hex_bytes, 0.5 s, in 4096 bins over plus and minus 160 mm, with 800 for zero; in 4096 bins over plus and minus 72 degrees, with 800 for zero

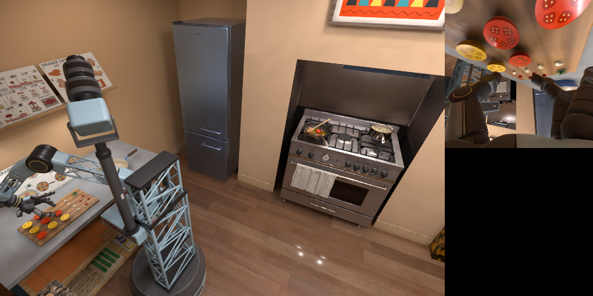R -1134 1197 1004, 57 74 36, -50 -4 86, 60, tips 0 -47 175, 30 124 157, 0 36 177, -30 124 157. Base. Camera 1288, 0 57 82, 100 0 0

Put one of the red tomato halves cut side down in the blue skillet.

8C78179218008008009AC8008397FB800800800800800800800800800800800800
